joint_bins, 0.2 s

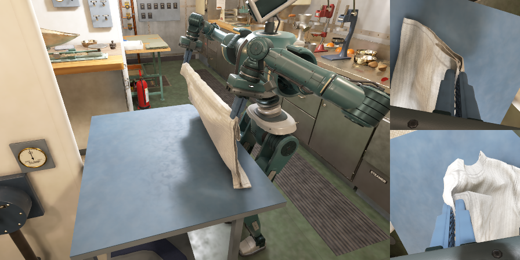R joints 130 86 -100 140 -78 98 -36, 306 -307 1137, 27 0 -96, -96 0 -27, 4. L joints 139 88 -109 140 -79 98 -38, 307 315 1136, 28 0 -96, 96 0 28, 4. Torso joints 444. Base. Camera 619 921 1490, -24 -82 -52, -96 28 0

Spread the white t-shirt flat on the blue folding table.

120 123 124 122 120 120 125 14 120 123 123 123 119 119 126 0 128 128 128 128
